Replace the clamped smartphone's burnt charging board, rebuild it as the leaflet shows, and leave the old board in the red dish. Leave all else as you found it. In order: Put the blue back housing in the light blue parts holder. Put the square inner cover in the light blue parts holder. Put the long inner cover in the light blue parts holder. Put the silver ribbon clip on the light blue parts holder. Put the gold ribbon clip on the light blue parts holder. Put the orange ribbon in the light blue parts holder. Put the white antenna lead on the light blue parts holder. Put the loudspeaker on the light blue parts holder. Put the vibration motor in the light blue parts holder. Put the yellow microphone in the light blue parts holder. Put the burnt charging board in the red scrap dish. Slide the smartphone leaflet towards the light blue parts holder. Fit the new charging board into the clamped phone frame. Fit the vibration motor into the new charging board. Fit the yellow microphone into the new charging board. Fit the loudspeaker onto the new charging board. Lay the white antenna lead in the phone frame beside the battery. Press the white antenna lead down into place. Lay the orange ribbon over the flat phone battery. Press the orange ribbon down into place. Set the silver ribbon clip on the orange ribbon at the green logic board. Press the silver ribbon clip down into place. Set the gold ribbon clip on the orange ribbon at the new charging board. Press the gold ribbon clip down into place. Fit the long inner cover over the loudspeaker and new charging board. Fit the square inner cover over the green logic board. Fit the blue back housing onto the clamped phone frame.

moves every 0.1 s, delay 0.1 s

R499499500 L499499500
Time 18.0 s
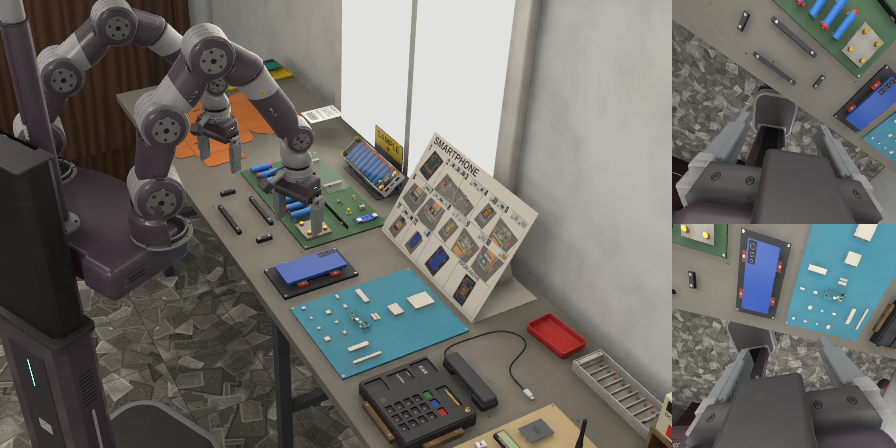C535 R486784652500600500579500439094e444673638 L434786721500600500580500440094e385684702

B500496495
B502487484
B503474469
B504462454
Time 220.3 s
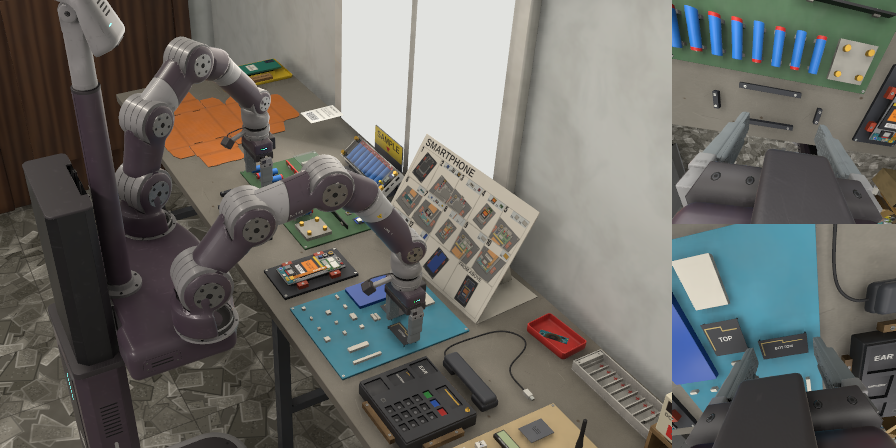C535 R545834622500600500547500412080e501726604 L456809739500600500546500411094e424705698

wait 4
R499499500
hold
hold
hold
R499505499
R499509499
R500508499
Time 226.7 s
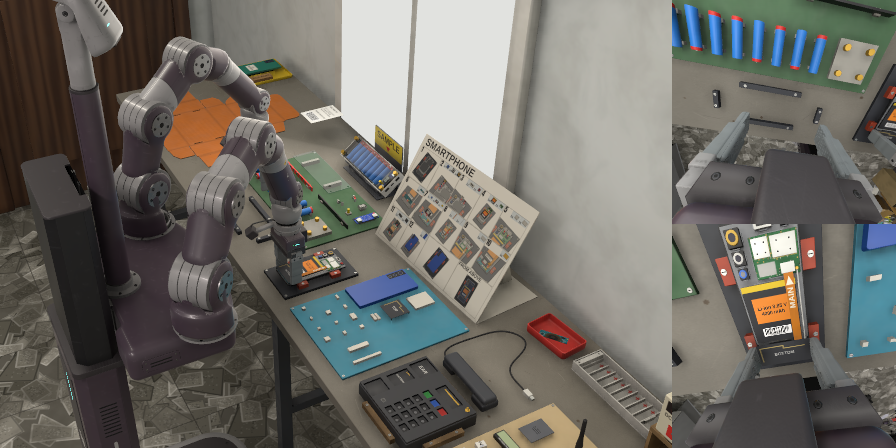C535 R478835673500600500547500412071e463721636 L456809739500600500546500411094e424705698

hold
hold
R501500501500500500500
hold
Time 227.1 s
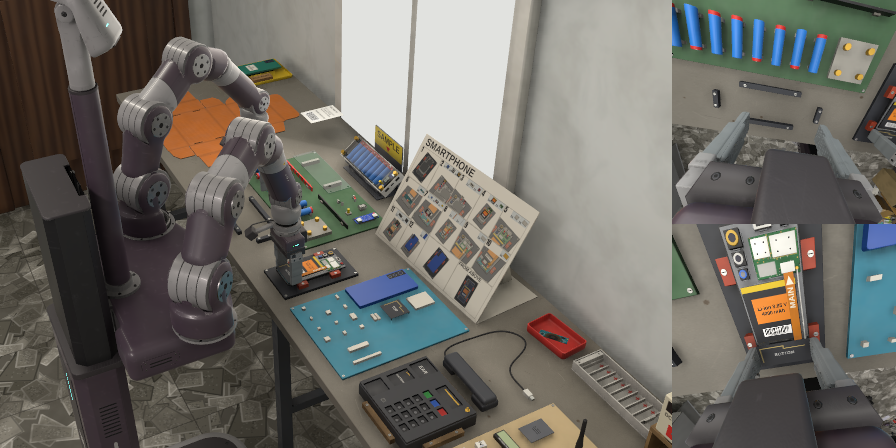C535 R478835673500600500547500412071e463721636 L456809739500600500546500411094e424706698

hold
hold
hold
R501500500
R500499499
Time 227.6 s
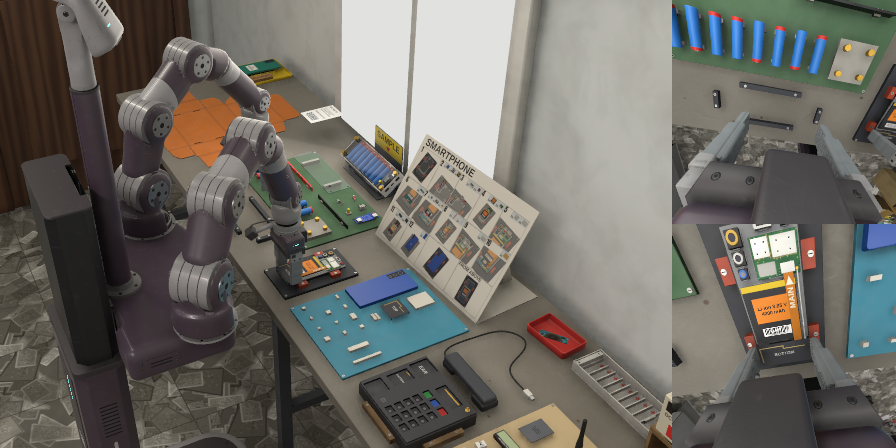C535 R478835673500600500547500412071e463721636 L456809739500600500546500411094e424705698

hold
hold
R500498499
R500497499499500501500
hold
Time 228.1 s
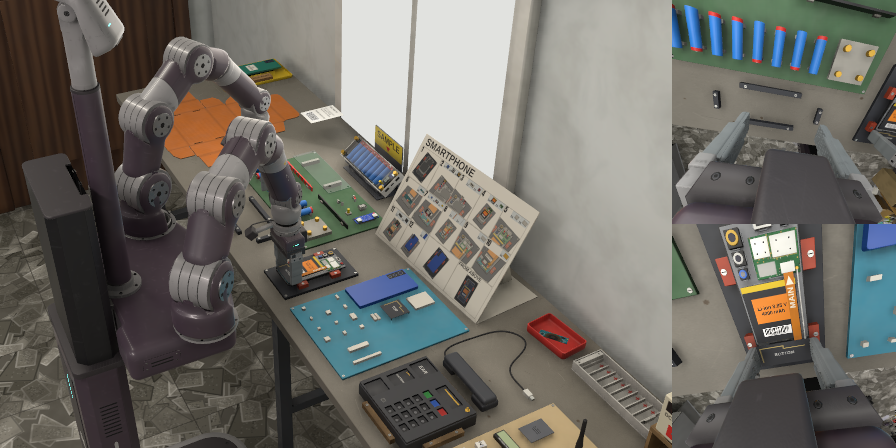C535 R478835673500600500547500412071e463721636 L456809740500600500546500411094e424705698

R500497499500500500500
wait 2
R500497499500500500510
R500497499500500500507
hold
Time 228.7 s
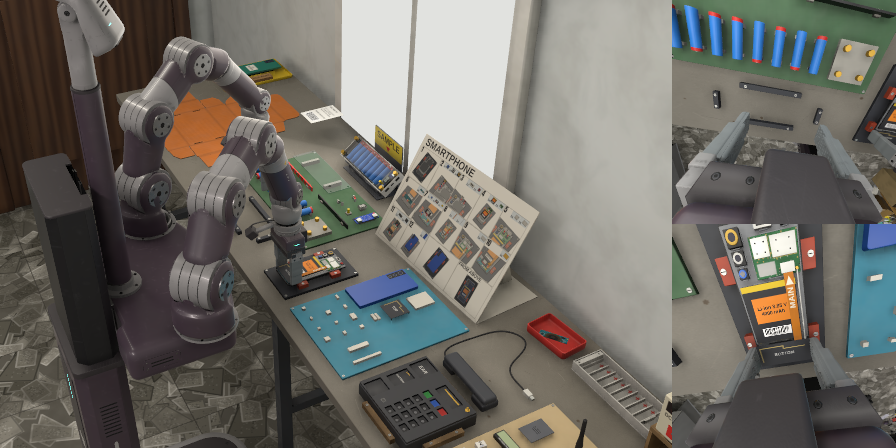C535 R478834673500600500547500412080e463720635 L456809739500600500546500411094e424705698

hold
hold
R500497499
R500494499
R499494498
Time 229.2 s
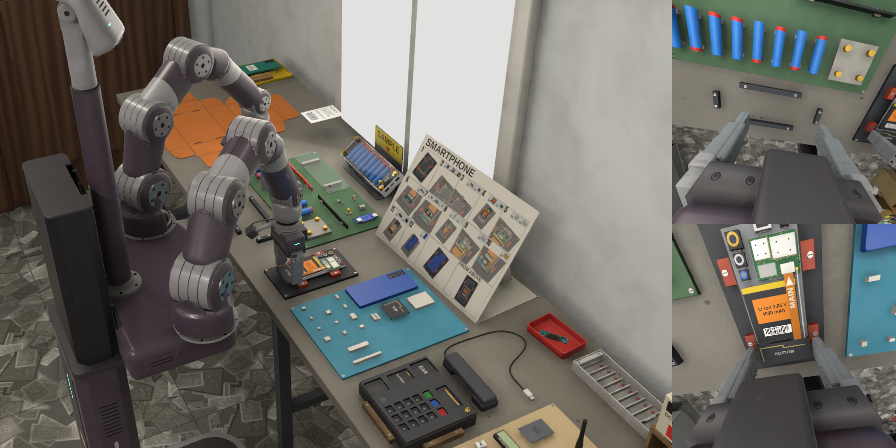C535 R478834673500600500547500412078e463720635 L456809739500600500546500411094e424705698

hold
hold
hold
R500493499500500500482
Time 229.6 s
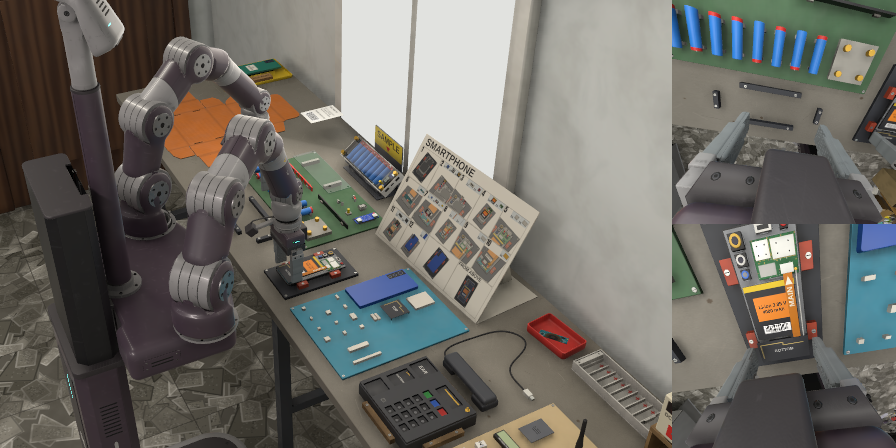C535 R478832673500600500547500412078e463719635 L456809739500600500546500411094e424705698

R502487498500499500500
R512485494500491500500
R523485488500482500500
R534491483500475500500
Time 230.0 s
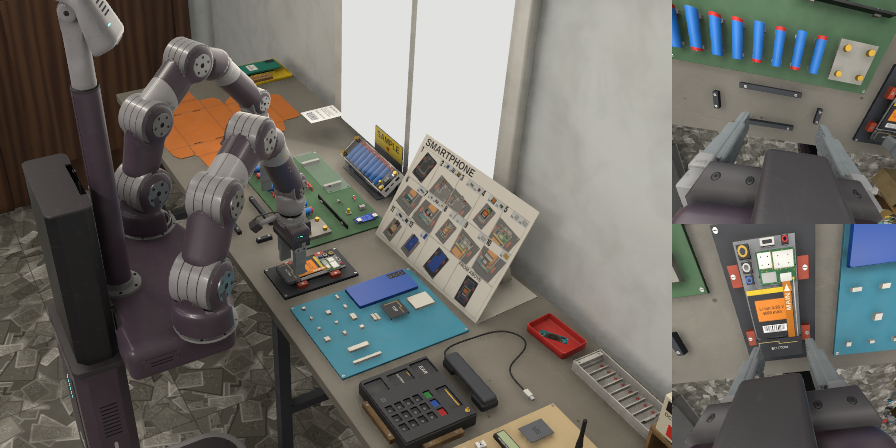C535 R484826671500600500559500419060e465715631 L456809739500600500546500411094e424705698

R542497480500469500500
R546499479500467500500
R546500478500466499500
R545500478500466499500
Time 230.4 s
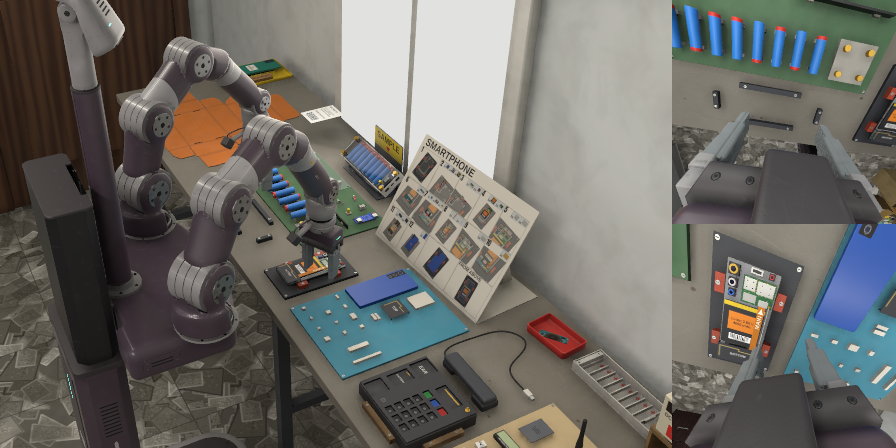C535 R503826662499600501590501457060e476716625 L456809739500600500546500411094e424705698

R545500478500466499500
R546500478500466499500
R546500478500466499500
R546500478500467499500
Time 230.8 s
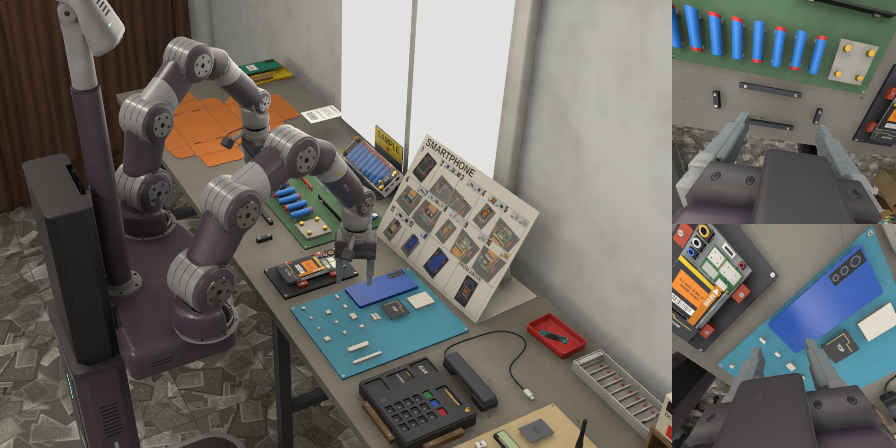C535 R521826653499600501600501501060e484718621 L456809739500600500546500411094e424705698

R545502479500468499500
R538508482500474499500
R529515486500483499500
R518516492500492498500
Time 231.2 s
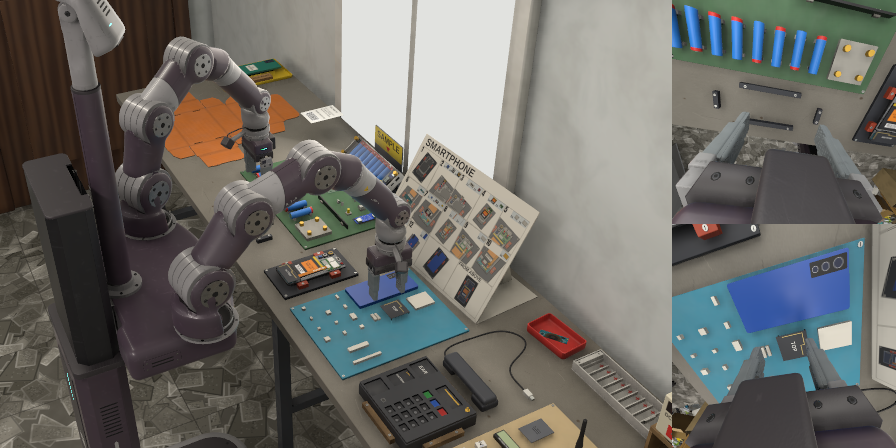C535 R540829644498600500589501545060e497727616 L456809739500600500546500411094e424705698

R508514496
R502507498
hold
R499500499500500500500
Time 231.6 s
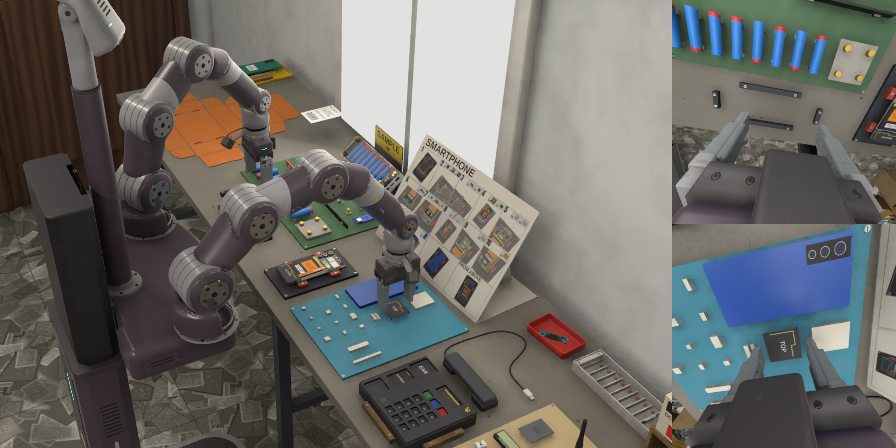C535 R542833643500600500588500547060e498729616 L456809739500600500546500411094e424705698

hold
hold
hold
hold
R499504499
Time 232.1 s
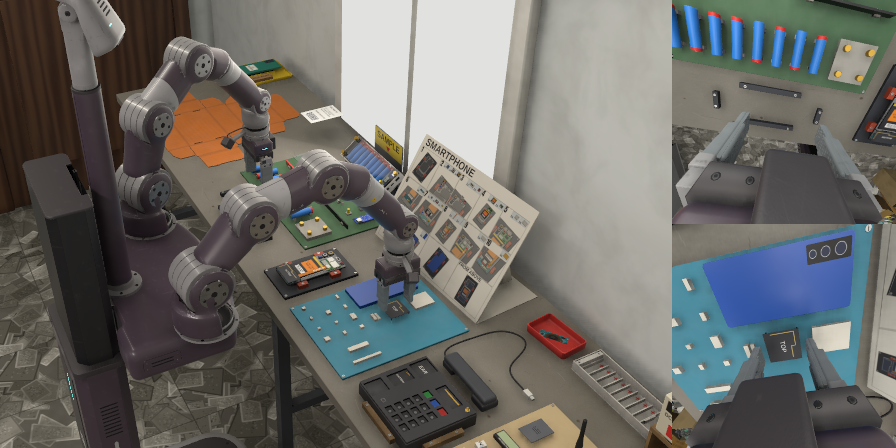C535 R542833643500600500588500547060e498730616 L456809739500600500546500411094e424705698

R499509498
R500508498
R500505499
hold
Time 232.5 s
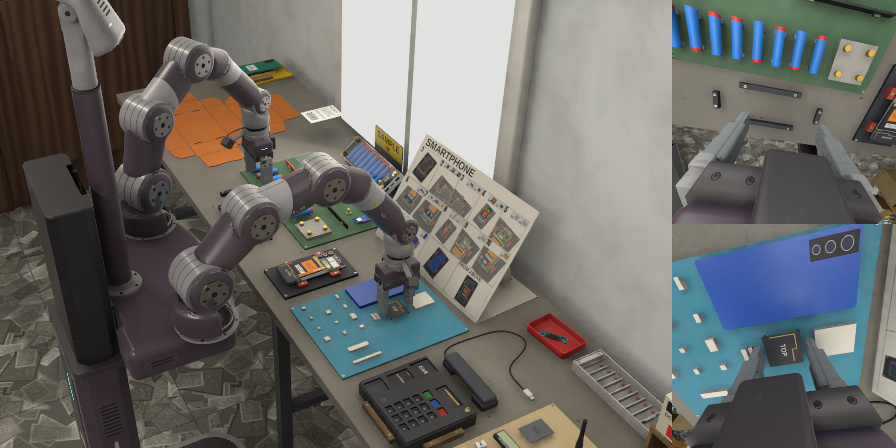C535 R542837643500600500588500547060e499732616 L456809739500600500546500411094e424705698

R499501499
hold
hold
hold
R500499500500500500460
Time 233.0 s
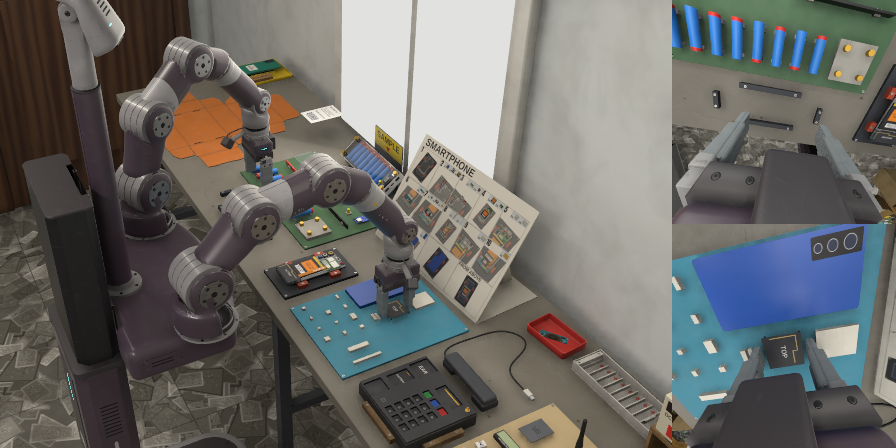C535 R542838643500600500588500547060e500732617 L456809739500600500546500411094e424705698

R499499500500500500460
R499499499500500500460
R500499499500500499490
R500499499500500499490
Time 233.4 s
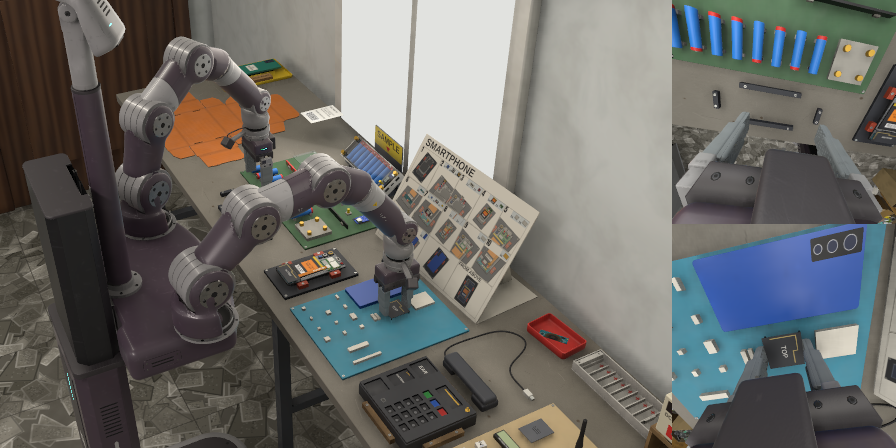C535 R542837643500600500588500547051e499732617 L456809739500600500546500411094e424705698

R499499499500500500490
hold
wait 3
R500497499
R500494499
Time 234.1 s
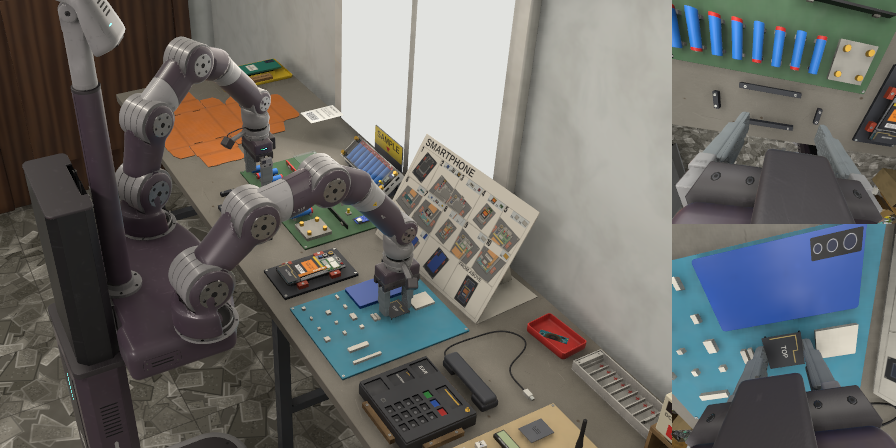C535 R542837643500600500588500547051e499732617 L456809739500600500546500411094e424705698

R499484499
R496476502
R486477514
R474483527
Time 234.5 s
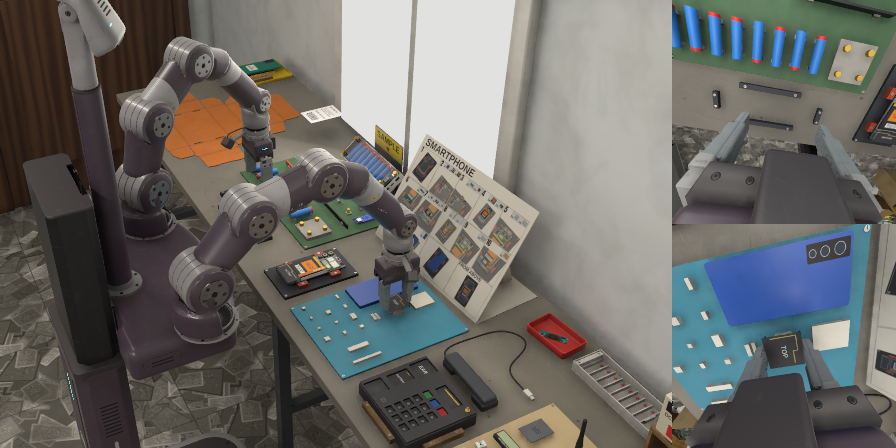C535 R541830644501600500589499547051e496726617 L456809739500600500546500411094e424705698

R467491534
R465496537
R464499538
R464499537
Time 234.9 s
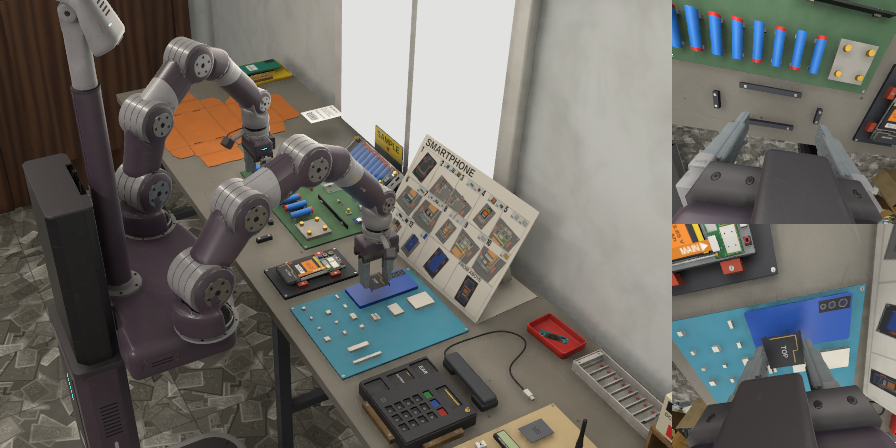C535 R529827658501600499588500547051e489724623 L456809739500600500546500411094e424705698

R464499537
R464500537
R468503534
R473506529
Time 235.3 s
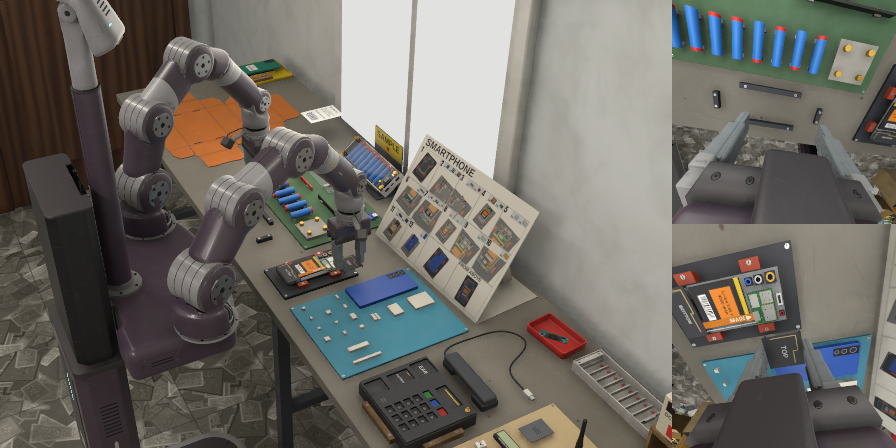C535 R511827677500600499588500547051e479726635 L456809739500600500546500411094e424705698

R482508519
R490509509
R496506502
hold
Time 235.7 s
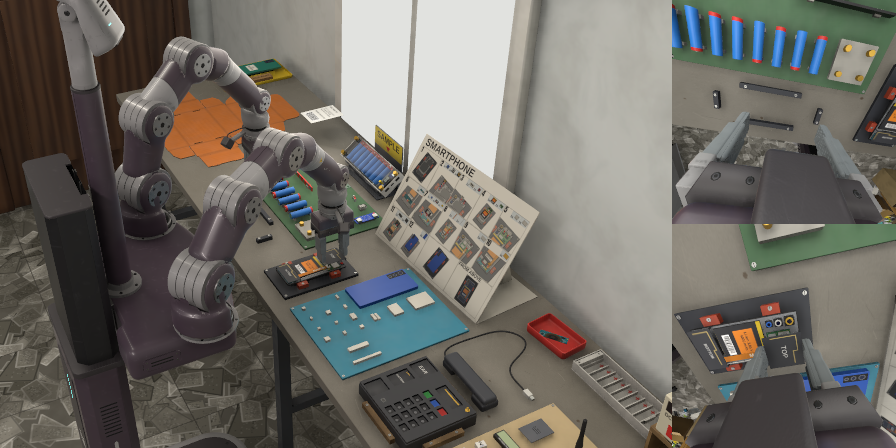C535 R505830684500600499588500547051e476729638 L456809740500600500546500411094e424705698

hold
hold
hold
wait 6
R499503498
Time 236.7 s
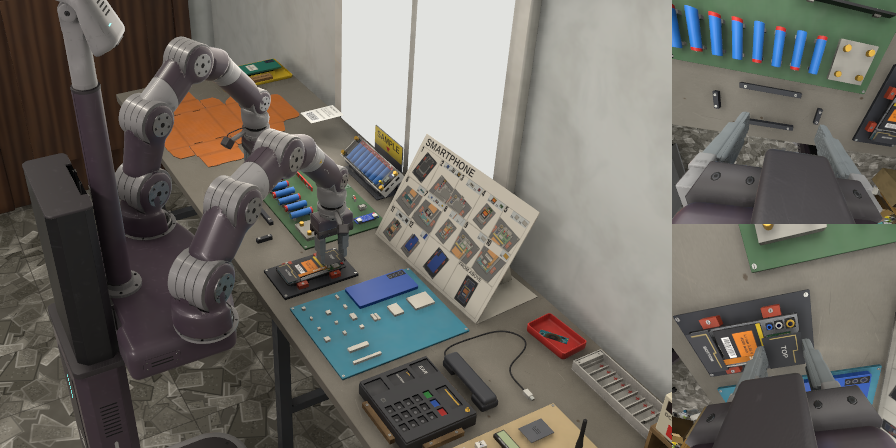C535 R505831684500600500588500547051e476730638 L456809739500600500546500411094e424705698

R499507498
R500507498
R500505498
R500503499
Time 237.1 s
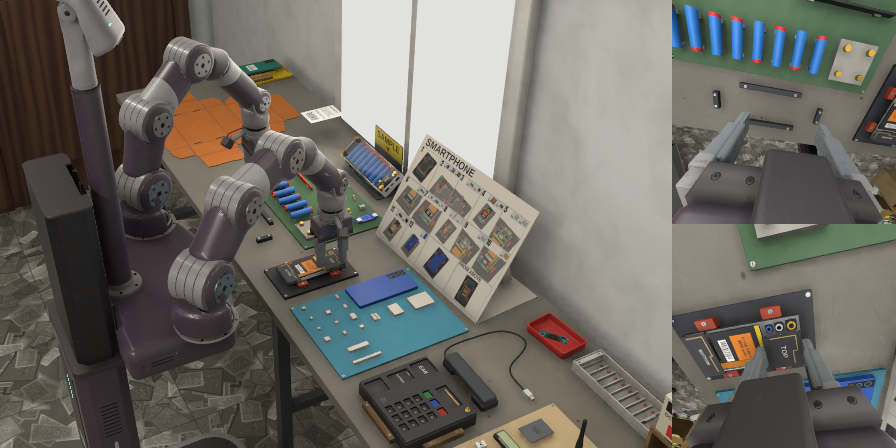C535 R505834684500600500588500547051e477732639 L456809739500600500546500411094e424705698

R500503499
R500506499
R499510499
R499513498
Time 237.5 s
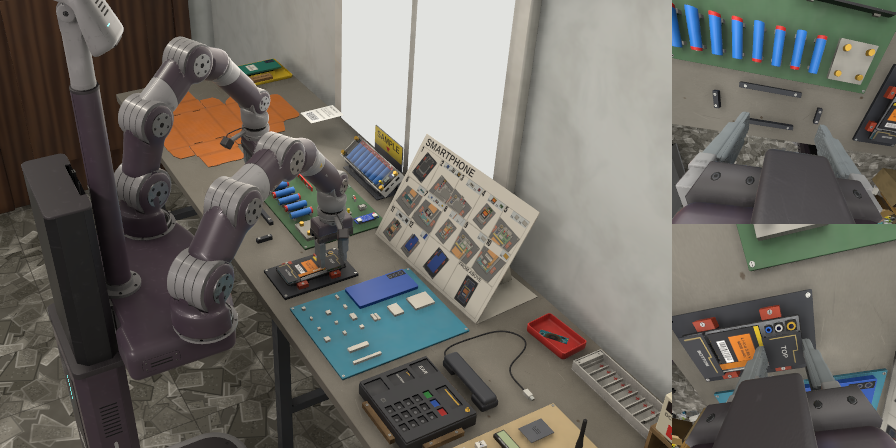C535 R505834684500600500588500547051e477732639 L456809739500600500546500411094e424705698

R500515498
R500516498 L501500500
hold
hold
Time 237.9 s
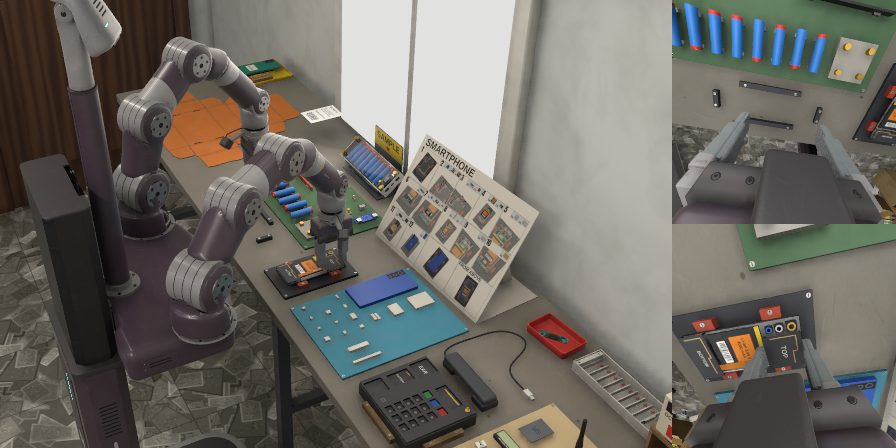C535 R505834684500600500588500547051e477733640 L455809739500600500546500411094e424705699

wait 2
R500508498
R500502498
R500499498
R500498499
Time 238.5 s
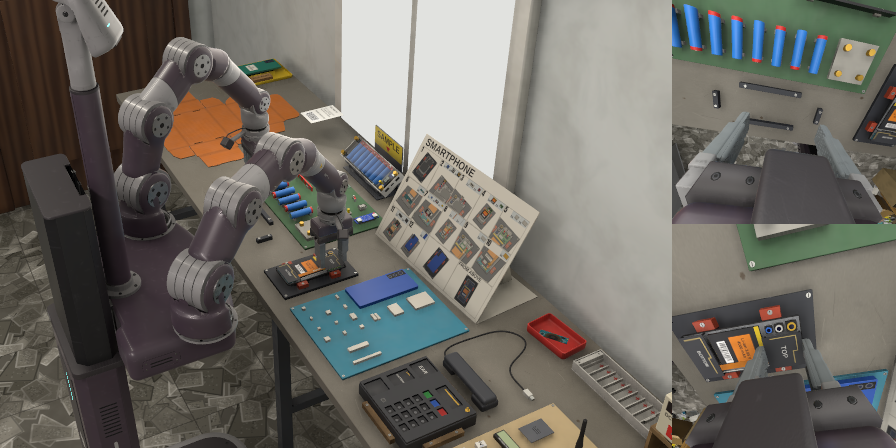C535 R505834684500600500588500547051e477732639 L456809740500600500546500411094e424706698

R500497499
hold
hold
R500497499500500500510
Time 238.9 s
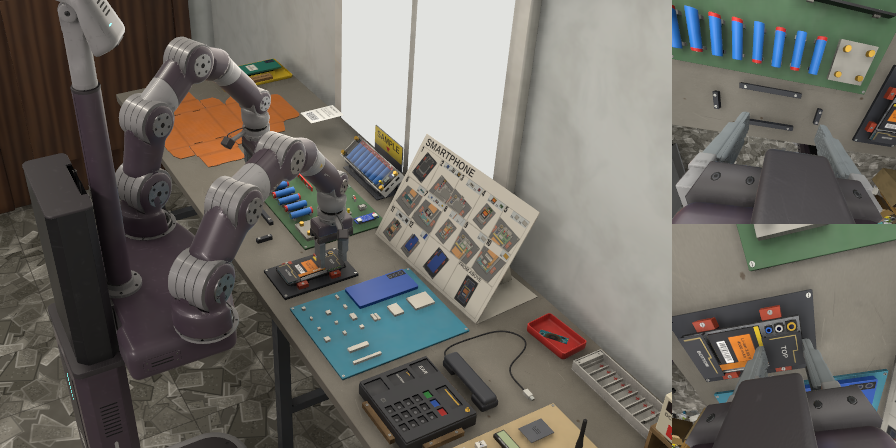C535 R505834684500600500588500547051e477732639 L456809740500600500546500411094e424705698

R500497499500500500507
hold
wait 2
R499497498
R499494498
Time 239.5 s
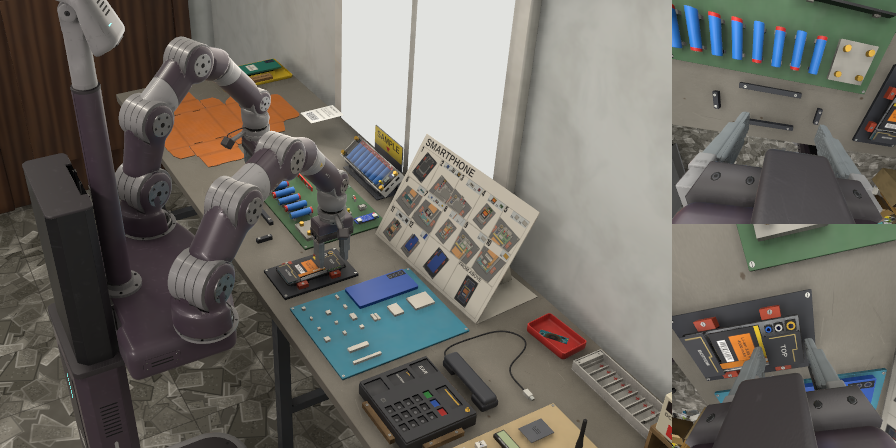C535 R505833684500600500588500547058e477731639 L456809739500600500546500411094e424705698

R500495499
R500498499
hold
hold
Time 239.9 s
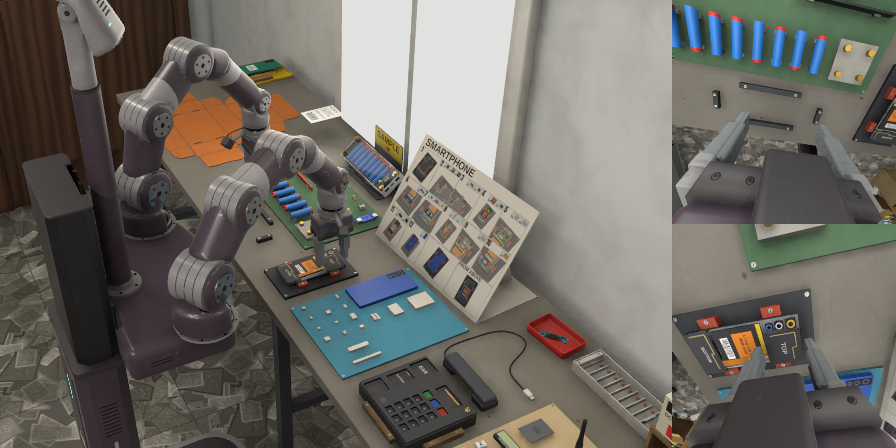C535 R505832684500600500588500547058e477730639 L456809739500600500546500411094e424705698

R500493498500500500534
R501488498500502500500
R507488494500512500500
R514491489500524500500
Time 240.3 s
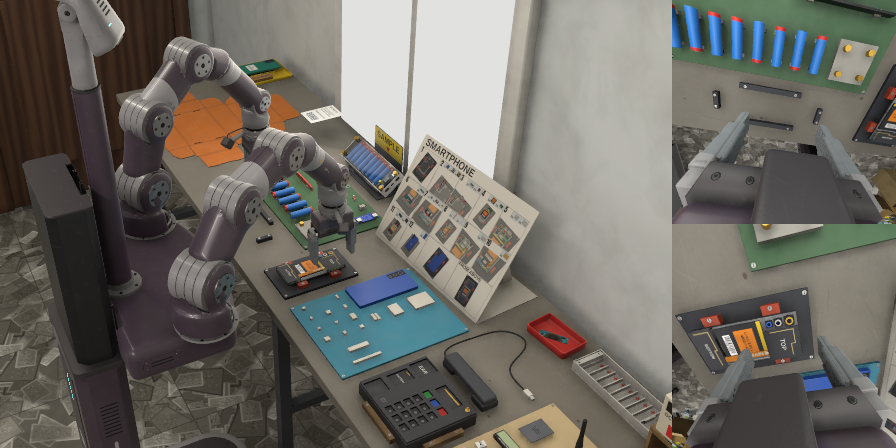C535 R505829684500600500590500543092e476729638 L456809739500600500546500411094e424705698

R519495485500532500500
R522498483500536500500
R523499482500538500500
R523499483500538499500
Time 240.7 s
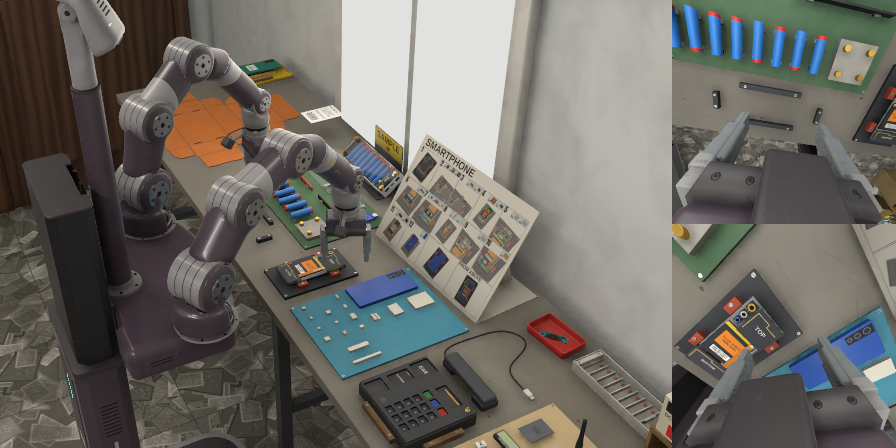C535 R514827677499600500600501494092e480727634 L456809739500600500546500411094e424705698

R523500483500538499500
R524500483500538500500
R524500482500537500500
R523502483500536500500
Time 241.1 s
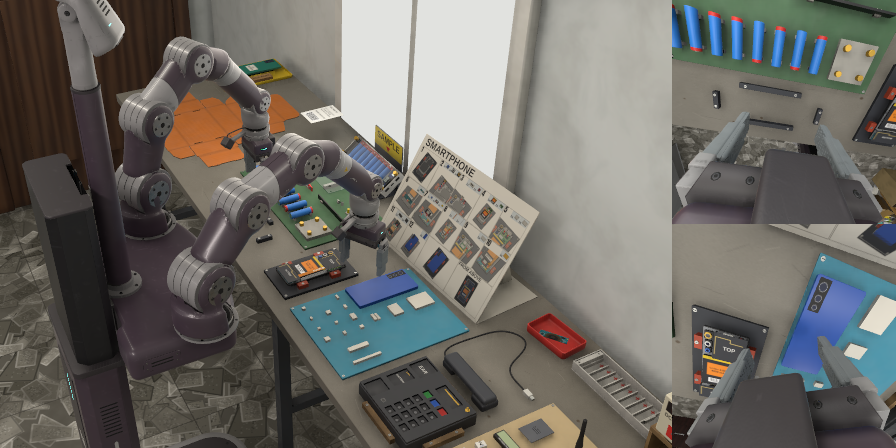C535 R526827669500600500575500434092e488728629 L456809739500600500546500411094e424705698

R521507484500531500500
R519513486500523499500
R513514490500513499500
R506511494
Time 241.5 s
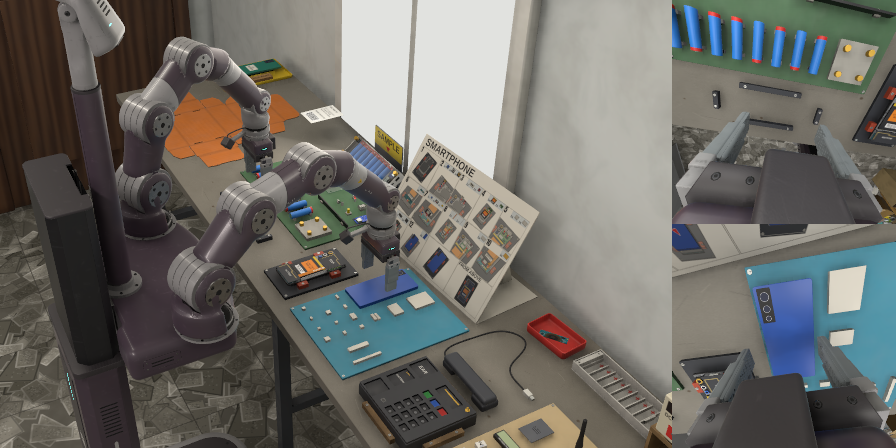C535 R534832663500600500547500412092e493733627 L456809739500600500546500411094e424705698

R502506497
hold
hold
hold
hold
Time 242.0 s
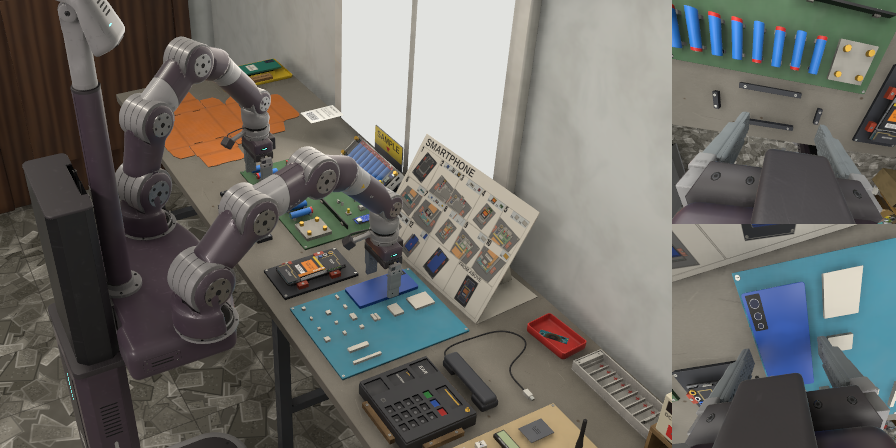C535 R535834663500600500547500412092e494734627 L456809739500600500546500411094e424705698

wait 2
R501504499
R502509499
R501509499
R500506499
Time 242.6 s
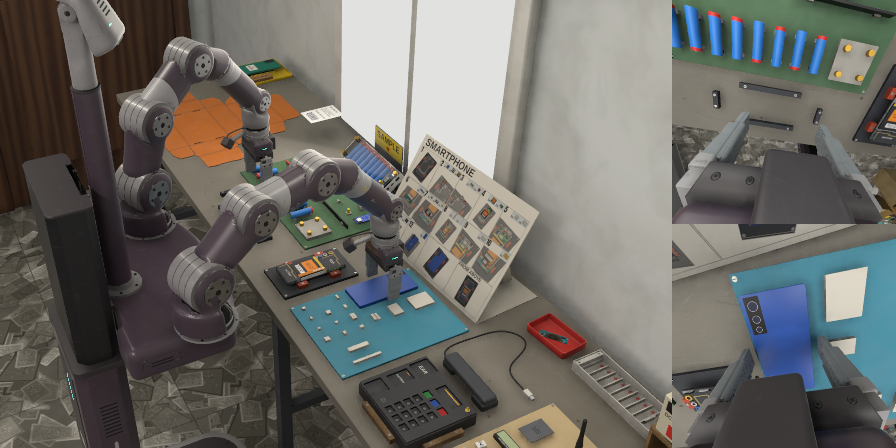C535 R536837663500600500547500412092e495737627 L456809739500600500546500411094e424705698

hold
R500500499
hold
hold
hold
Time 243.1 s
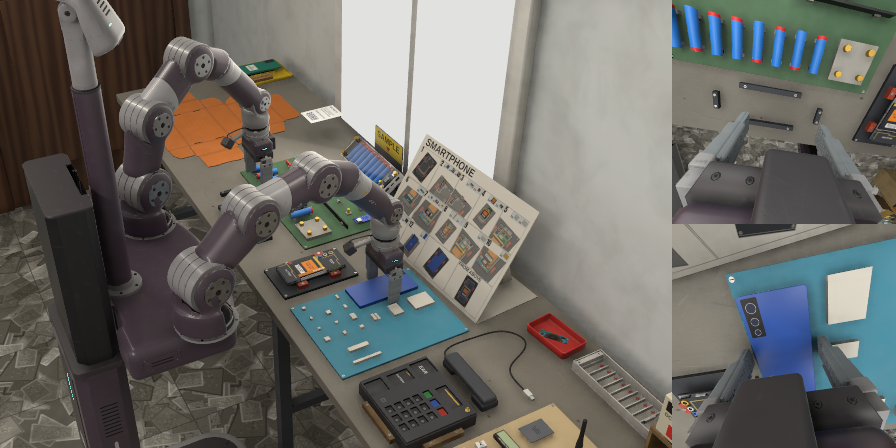C535 R536838663500600500547500412092e495737627 L456809739500600500546500411094e424705698

R499499500500500500460
R499499499500500500460
R500499499500500500460
R500499499500500500490
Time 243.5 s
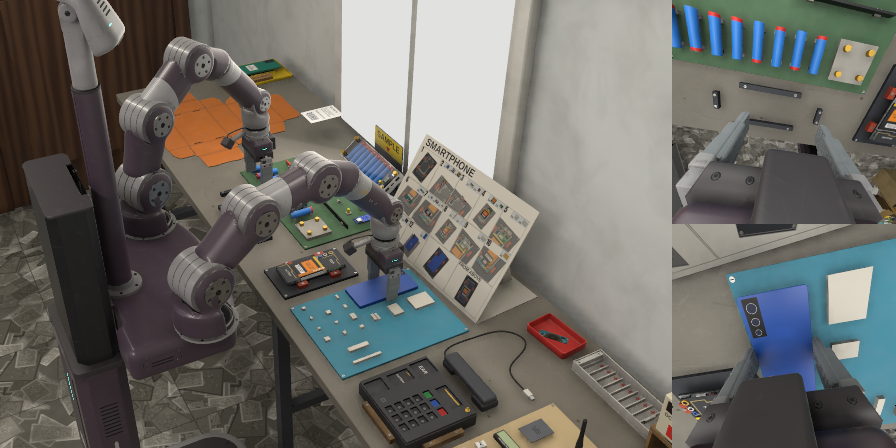C535 R536838663500600500547500412076e495737628 L456809739500600500546500411094e424705698

R500499499500500500490
R499500499500500500490
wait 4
R500497499
R500494499
R500486499
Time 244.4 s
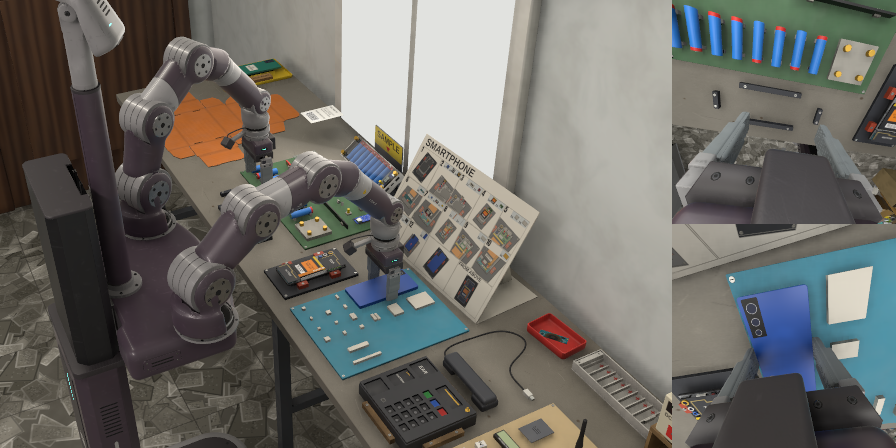C535 R536838663500600500547500412076e495737627 L456809739500600500546500411094e424705698

R497478500
R487475503
R475477508
R465486513
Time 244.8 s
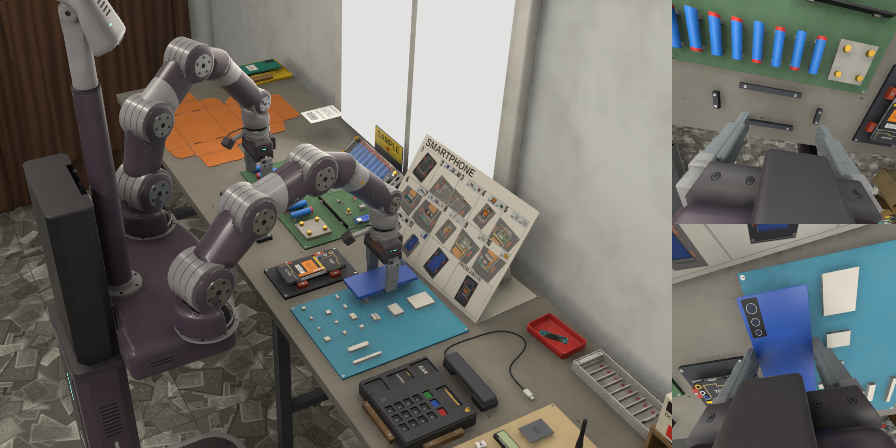C535 R532829664500600500547500412076e490729627 L456809739500600500546500411094e424705698

R458495515
R456499515
R456499515
R456499515
